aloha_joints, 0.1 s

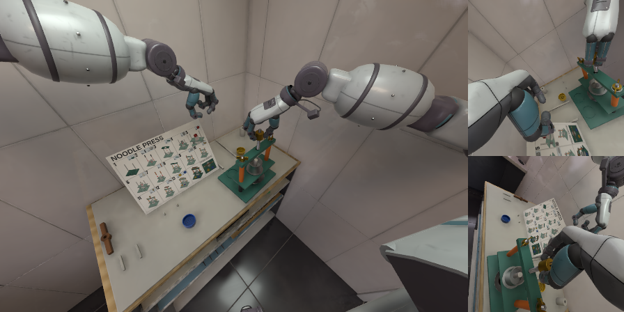R joints 81 71 -68 121 93 -59 -31, 571 -246 1154, 22 -7 -97, 28 96 -1, 25, tips 20 35 153, 33 80 154, 9 80 154. L joints 124 28 -118 96 109 -36 2, 702 -50 1194, 0 1 -100, -52 86 1, 11, tips 24 -36 133, 26 -81 135, 9 -55 93. Torso joints 558. Base. Head -15 46. Camera 120 -20 1539, 67 -18 -72, -26 -97 0
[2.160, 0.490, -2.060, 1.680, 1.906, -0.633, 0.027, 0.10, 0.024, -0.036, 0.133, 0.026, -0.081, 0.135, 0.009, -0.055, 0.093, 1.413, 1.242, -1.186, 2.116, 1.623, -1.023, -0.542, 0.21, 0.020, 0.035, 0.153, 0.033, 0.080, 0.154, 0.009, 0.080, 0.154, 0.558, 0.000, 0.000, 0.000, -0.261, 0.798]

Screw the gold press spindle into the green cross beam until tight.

[2.164, 0.490, -2.059, 1.681, 1.906, -0.635, 0.028, 0.09, 0.024, -0.036, 0.134, 0.026, -0.081, 0.135, 0.009, -0.054, 0.092, 1.416, 1.244, -1.182, 2.116, 1.629, -1.028, -0.543, 0.08, 0.022, 0.057, 0.147, 0.032, 0.070, 0.151, 0.008, 0.069, 0.150, 0.557, 0.000, 0.000, 0.000, -0.260, 0.798]
